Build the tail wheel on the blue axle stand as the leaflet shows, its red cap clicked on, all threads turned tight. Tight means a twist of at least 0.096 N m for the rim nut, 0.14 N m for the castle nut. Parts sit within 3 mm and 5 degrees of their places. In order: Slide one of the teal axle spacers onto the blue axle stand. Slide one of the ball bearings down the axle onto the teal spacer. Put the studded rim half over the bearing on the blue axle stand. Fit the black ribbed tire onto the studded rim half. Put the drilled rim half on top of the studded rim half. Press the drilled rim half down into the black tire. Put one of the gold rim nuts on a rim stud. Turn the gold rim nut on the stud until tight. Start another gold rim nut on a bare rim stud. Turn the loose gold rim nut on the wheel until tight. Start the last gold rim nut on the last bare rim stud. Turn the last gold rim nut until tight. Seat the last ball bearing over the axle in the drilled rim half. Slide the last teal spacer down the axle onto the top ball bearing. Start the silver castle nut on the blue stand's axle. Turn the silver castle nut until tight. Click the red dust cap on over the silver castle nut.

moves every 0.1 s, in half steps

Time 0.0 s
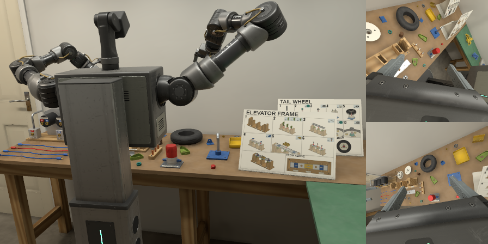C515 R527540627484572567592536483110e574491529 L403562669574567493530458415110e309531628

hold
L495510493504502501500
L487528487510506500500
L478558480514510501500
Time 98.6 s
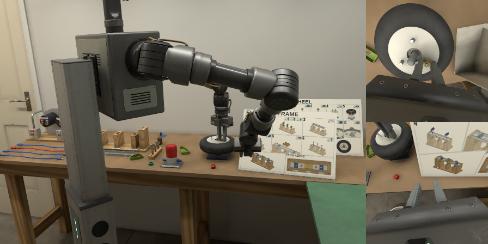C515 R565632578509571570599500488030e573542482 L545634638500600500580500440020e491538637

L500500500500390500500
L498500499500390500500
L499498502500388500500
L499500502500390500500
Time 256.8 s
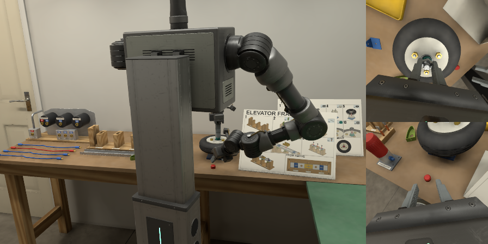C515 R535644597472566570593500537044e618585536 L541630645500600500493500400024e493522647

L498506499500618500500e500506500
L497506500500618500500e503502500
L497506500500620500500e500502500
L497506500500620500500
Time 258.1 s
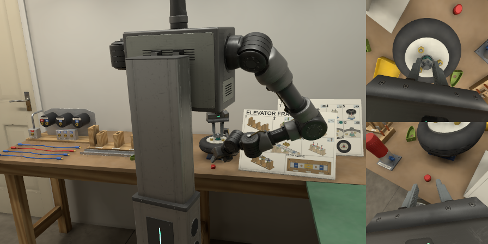C515 R535644597472566570593500537044e618585536 L541631645500600500401500487034e495519646

hold
L500498500500474500500
L501498498500428500500
L500498500500392500500
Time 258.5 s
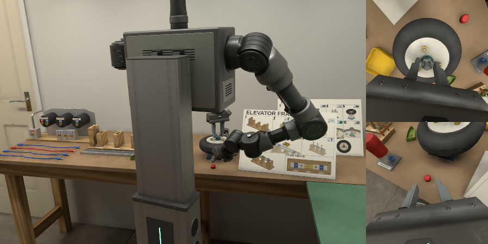C515 R535644597472566570593500537044e618585536 L541631645500600500410500456034e494521646

L499500502500378500500
L499500502500378500500
L500500500500378500500
L500500500500376500500
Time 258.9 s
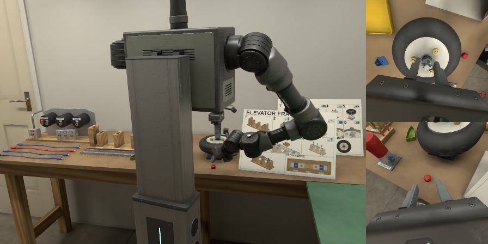C515 R535644597472566570593500537044e618585536 L541631645500600500476500403034e490528648

L500500500500378500500
L500500500502376501500
L500500500502376501500
L500500500500378500500
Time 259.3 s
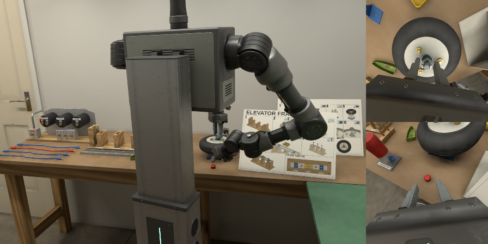C515 R535644597472566570593500537044e618585536 L541631645500600500559500419034e487535649

L499500502500378500500
L499500502500376500500e496514499
L500500500500376500500e497506500
L500498500500376500500e499498502
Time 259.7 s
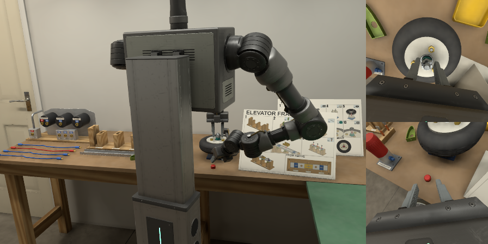C515 R535644597472566570593500537044e618585536 L541631645500600500600500493034e486538649

L498500499500378500500e499496502
L500498500500378500500e500498500
L498500499500376500500e500500500
L498500499500378500500e499496502
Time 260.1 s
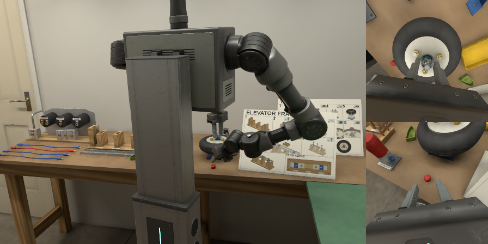C515 R535644597472566570593500537044e618585536 L541631645500600500570500572034e485538649

L500498500500378500500e500502500
L500498500500376500500e503500500
L498500499500378500500e503500500
L498500499500378500500e503502500
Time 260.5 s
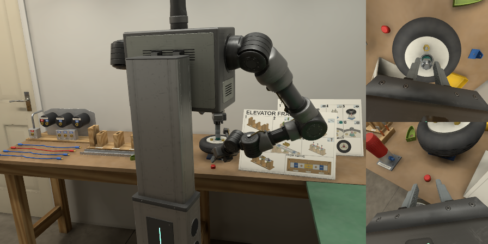C515 R535644597472566570593500537044e618585536 L541631645500600500490500599034e485538649

L500500497500376500500e503498500
L500500500500402500466
L500498500500450500500
hold
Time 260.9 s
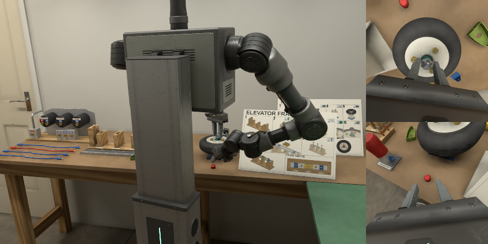C515 R535644597472566570593500537044e618586536 L541631645500600500439500579025e485539649

hold
hold
hold
L500500500500526500500
L499500502500574500500e509476502
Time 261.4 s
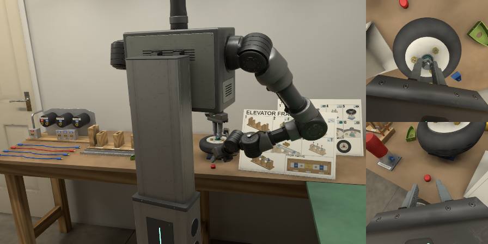C515 R535644597472566570593500537044e618586536 L541631645500600500444500583024e486538649

L499500502500612500500
L499500502500626500500
L500500500500626500500
L500500500500626500500e517464498
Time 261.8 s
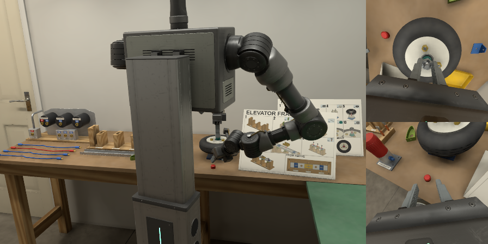C515 R535644597472566570593500537044e618585536 L541631645500600500523500597024e488532649

L500500500500626500500
L500500500500626500500
L500500500500626500500e518464494
L500500500500628500500
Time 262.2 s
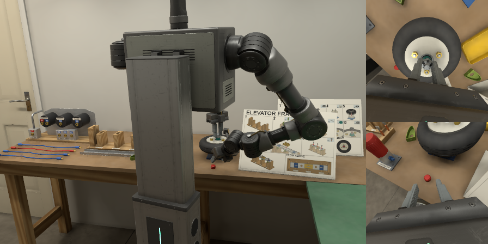C515 R535644597472566570593500537044e618585536 L541631645500600500590500543024e491525648

L500500500500626500500e512480494
L500500500500626500500e504496498
L500500500500626500500e503502500
L500500500500626500500e501498498
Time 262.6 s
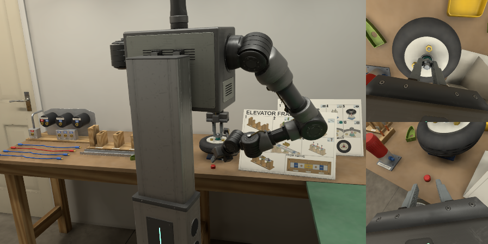C515 R535644597472566570593500537044e618585536 L541631645500600500590500456024e493522647

L498500499500626500500e500500500
L498500499500626500500e503498500
L498500499500626500500e500500500
L498500499500628500500e500504500
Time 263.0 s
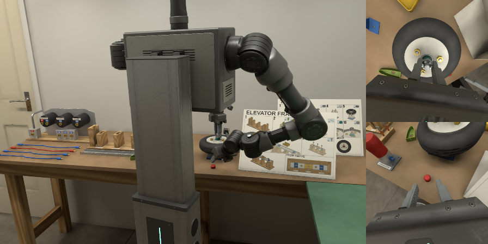C515 R535644597472566570593500537044e618586536 L541631645500600500522500402024e493522647

L498500499500628500500e500502500
L498500499500628500500e501496498
L498500499500626500500e500500500
L497500500500626500500e499502502
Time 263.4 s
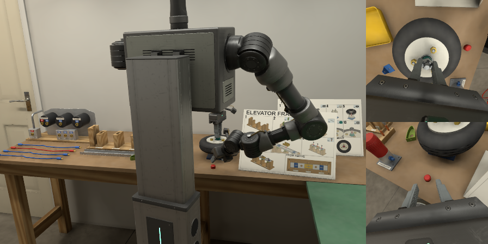C515 R535644597472566570593500537044e618585536 L541631645500600500437500422024e493522647

L497500500500626500500
L497500500500628500500
L497500500500600500500
L499500502500552500500
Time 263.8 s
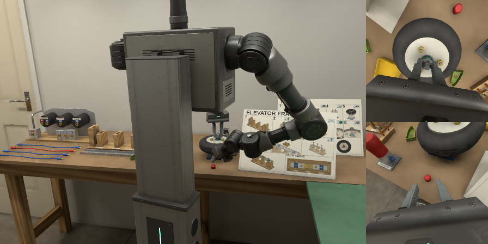C515 R535644597472566570593500537044e618585536 L541631645500600500400500494024e496518646

hold
hold
hold
L499500502500500500510
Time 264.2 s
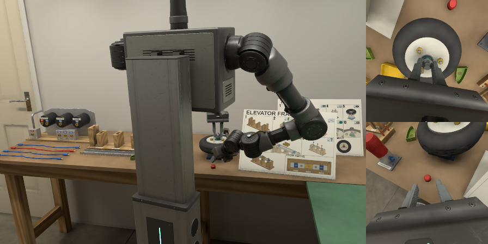C515 R535644597472566570593500537044e618585536 L541631645500600500400500501024e496518645

hold
hold
hold
L501498498500492500500
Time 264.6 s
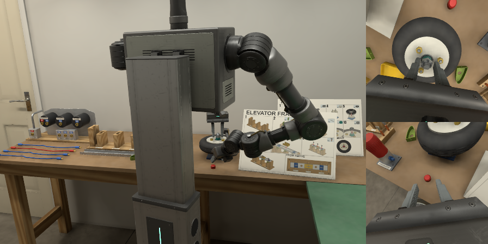C515 R535644597472566570593500537044e618585536 L541631645500600500400500501034e496518645

L501498498500450500500
L501500498500406500500
L500500500500382500500
L500500500500378500500
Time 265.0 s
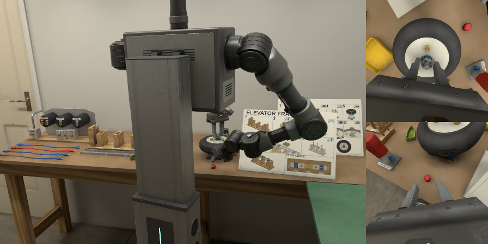C515 R535644597472566570593500537044e618585536 L541631645500600500420500440034e493522647

L499500502500376500500
L500500500500378500500
L500500500502378501500
L501500498502378501500
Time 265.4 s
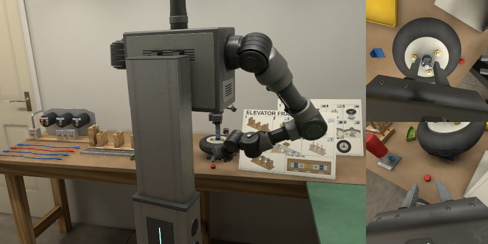C515 R535644597472566570593500537044e618585536 L541631645500600500495500400034e490529649

L500500500500376500500
L499500502500378500500
L499500502500378500500
L500500500500378500500
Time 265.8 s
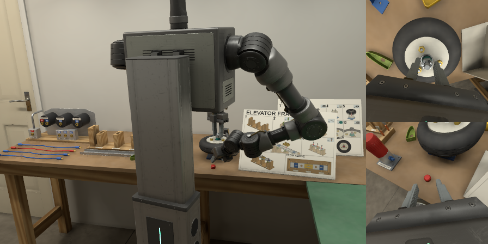C515 R535644597472566570593500537044e618585536 L541631645500600500573500432034e487536649

L500500500500376500500e493516499
L500500500500378500500e497504500
L500500500502378501500e501500498
L498500499500378500500e499496502
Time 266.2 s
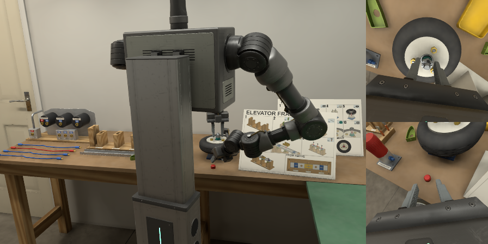C515 R535644597472566570593500537044e618585536 L541631645500600500599500511034e486538649

L500498500500376500500
L499498502500376500500e500504500
L498500499500376500500e503498500
L498500499500378500500e502496501
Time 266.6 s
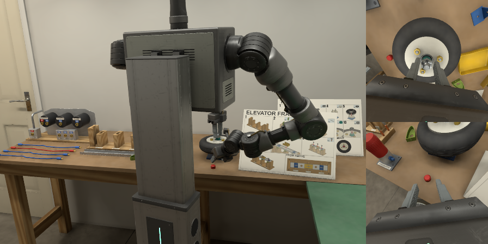C515 R535644597472566570593500537044e618585536 L541631646500600500555500584034e485538649

L498500499500376500500e499496502
L498500499500378500500e503500500
L500498500500378500500e500498500
L500500497500386500466e503496500
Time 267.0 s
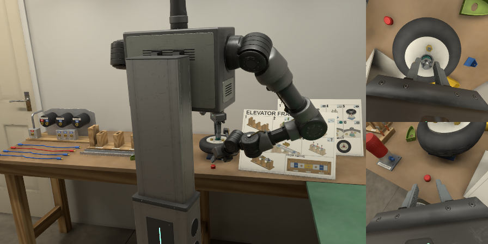C515 R535644597472566570593500537044e618585536 L541631645500600500472500596034e485538649

L500500500500426500500
L501500498500468500500
L499500502500494500500
L499500502500508500500
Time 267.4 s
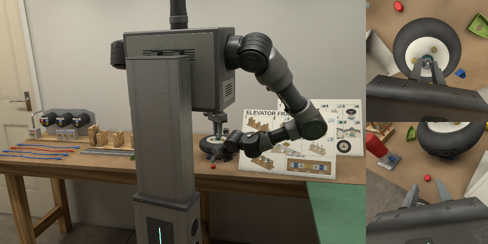C515 R535644597472566570593500537044e618585536 L541631645500600500451500587024e486538649

L499500502500550500500
L499500502500596500500e509474502
L499500502500622500500
L499500502500626500500
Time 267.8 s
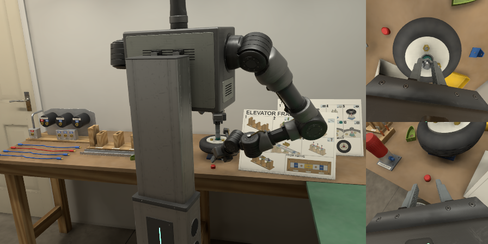C515 R535644597472566570593500537044e618585536 L541631645500600500515500599024e487534649

L499500502500626500500e516464500
L500500500500628500500
L500500500500626500500
L500500500500626500500
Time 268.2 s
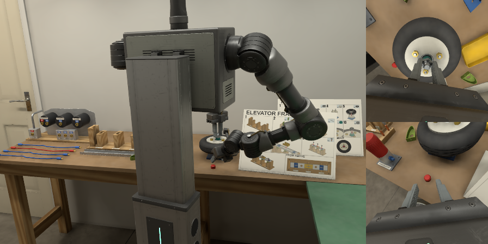C515 R535644597472566570593500537044e618586536 L541631645500600500586500551024e490527649

L500500500500626500500e523462490
L500500500500628500500e516474492
L500500500500626500500e505490497
L500500500500626500500e503502500
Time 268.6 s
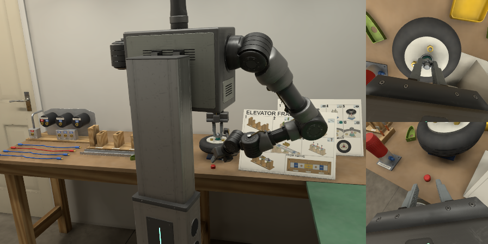C515 R535644597472566570593500537044e618585536 L541631645500600500593500464024e493522647

L500500500500624500500e504498498
L498500499500624500500e500502500
L498500499500628500500e499506502
L498500499500628500500e500500500
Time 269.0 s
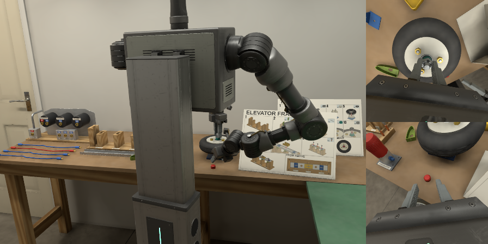C515 R535644597472566570593500537044e618585536 L541631645500600500530500405024e493522647

L498500499500626500500e503502500
L498500499500626500500e501496498
L497500500500626500500e500498500
L497500500500626500500e500498500
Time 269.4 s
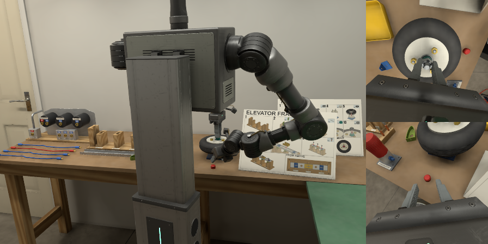C515 R535644597472566570593500537044e618585536 L541631645500600500445500417024e494522647

L497500500500626500500e496504502
L497500500500626500500
L497500500500626500500
L497500500500618500500
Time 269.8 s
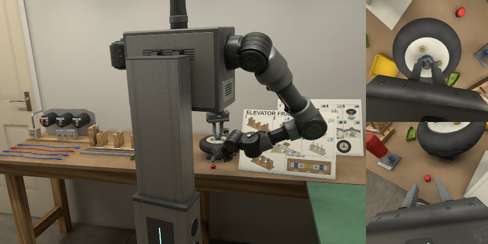C515 R535644597472566570593500537044e618585536 L541631645500600500400500490024e495520646

L499500502500578500500
hold
L499500502500506500500
hold
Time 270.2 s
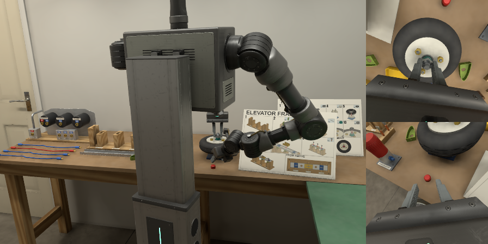C515 R535644597472566570593500537044e618585536 L541631645500600500401500514024e496517645

hold
L499500502500498500510
hold
hold
hold
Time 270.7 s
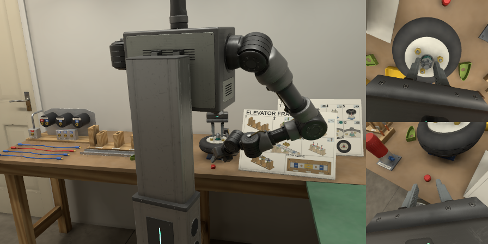C515 R535644597472566570593500537044e618585536 L541631645500600500401500513034e496517645

hold
hold
L501500498500476500500
L501500498500432500500
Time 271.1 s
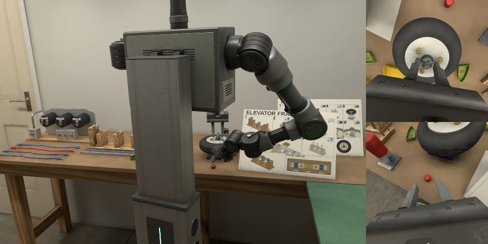C515 R535644597472566570593500537044e618585536 L541631645500600500400500502034e496518645

L500500500500396500500
L499498502500384500500
L500500500500384500500
L500500500500382500500
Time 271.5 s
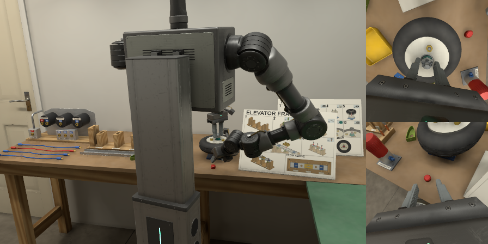C515 R535644597472566570593500537044e618585536 L541631645500600500430500428034e492524648

L500500500500382500500
L500500500500382500500
L500500500500382500500
L500500500500382500500
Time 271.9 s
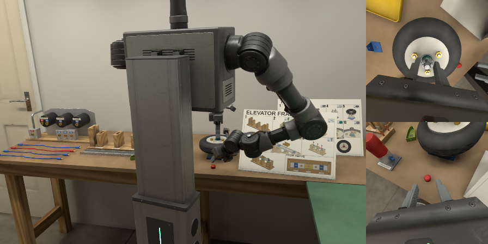C515 R535644597472566570593500537044e618585536 L541631645500600500507500400034e489531649

L500500500500382500500
L500500500502382501500
L499500502502382501500
L500500500500382500500e493518499
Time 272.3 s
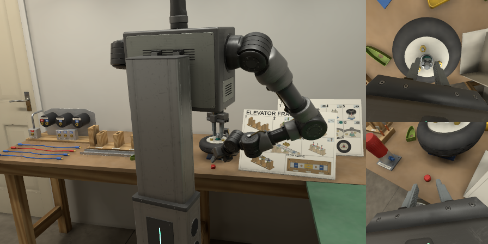C515 R535644597472566570593500537044e618585536 L541631645500600500579500438034e486537649

L500500500500382500500e498510499
L500498500500382500500e500500500
L498498499500382500500e502496501
L500498500500382500500e499498502
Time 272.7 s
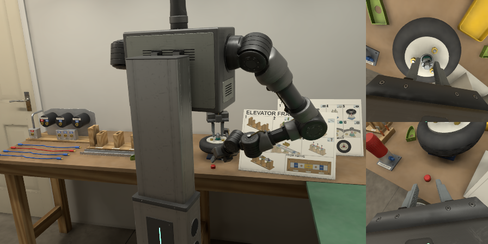C515 R535644597472566570593500537044e618585536 L541631646500600500598500517034e486538649

L498500499500382500500e500502500
L498500499500382500500e497502500
L498500499500406500486
L500500500500452500500
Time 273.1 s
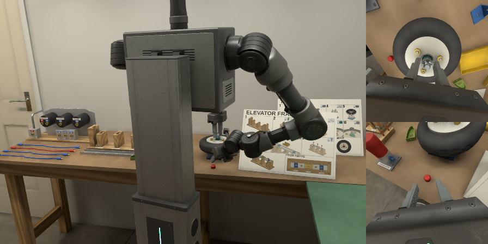C515 R535644597472566570593500537044e618585536 L541631645500600500563500578027e485539649

hold
hold
hold
L500500500500500500495
L500500500500524500500e504486501
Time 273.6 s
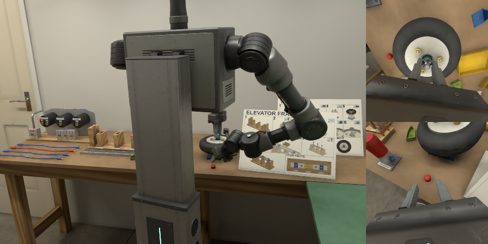C515 R535644597472566570593500537044e618585536 L541631645500600500562500578025e485539649

L500500500500568500500
L500500500500600500500
L500500500500612500500
L500500500500614500500
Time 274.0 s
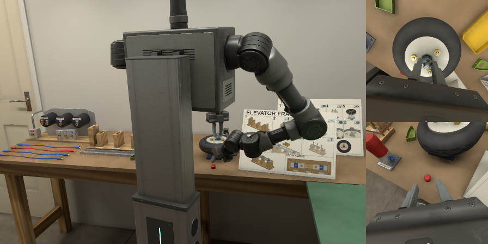C515 R535644597472566570593500537044e618585536 L541631645500600500598500521025e487534649

L500500500500614500500
L500500500500614500500e517468498
L500500500500614500500
L500500500500612500500
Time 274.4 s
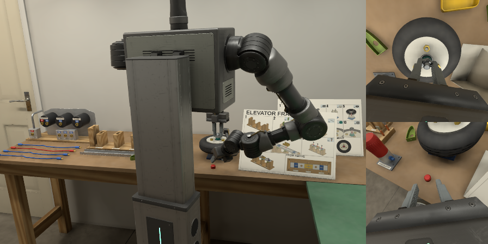C515 R535644597472566570593500537044e618586536 L541631645500600500583500444025e490528649

L500500500500612500500
L500500500500614500500
L498500499500614500500
L498500499500614500500e508488496
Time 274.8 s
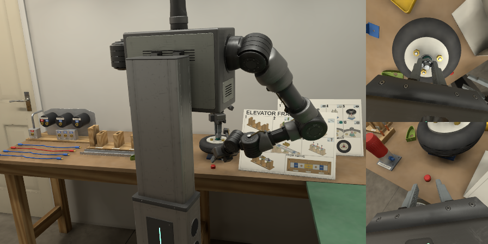C515 R535644597472566570593500537044e618586536 L541631645500600500516500401025e493522647

L498500499500612500500e500500500
L498500499500612500500e500502500
L498500499500614500500e500502500
L497500500500614500500e499502502
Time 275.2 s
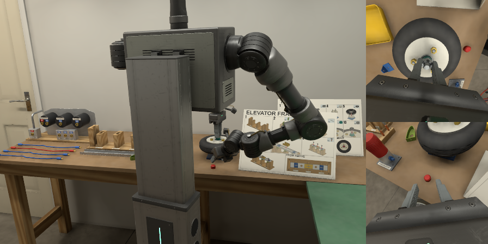C515 R535644597472566570593500537044e618585536 L541631645500600500441500420025e493522647

L497500500500614500500e502500501
L497500500500590500500
L499500502500548500500
hold
